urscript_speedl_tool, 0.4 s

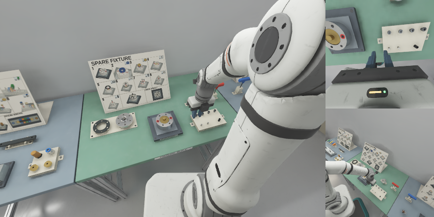R 170 533 414, -1 100 0, 96 1 29, 22. Camera 1489, 0 76 65, 100 0 0

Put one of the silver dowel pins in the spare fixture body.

speedl(in_tool([-0.030, 0.084, 0.074, 0.00, 0.00, 0.00]), a=5)
rq_move(204)
